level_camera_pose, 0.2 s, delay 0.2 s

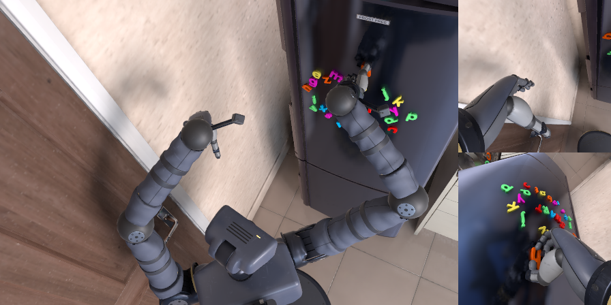R 202 951 737, 48 1 88, -9 100 3, 14, tips 17 25 106, 17 65 108, 6 43 71, -10 41 63, -22 39 57. L -246 958 574, 0 100 0, 28 0 -96, 96, tips 15 12 123, 21 -106 124, 4 -106 125, -13 -107 122, -28 -104 102. Camera 2397, -18 87 47, 98 20 0
R551738434548501588491600503014t500500500i500500500m500500500r500500500l500500500 L439740393500600500528500404096t500500500i500500500m500500500r500500500l500500500

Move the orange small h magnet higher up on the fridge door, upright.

R548730436548501588487599505014t499500500i500499500m500500501 L439740394
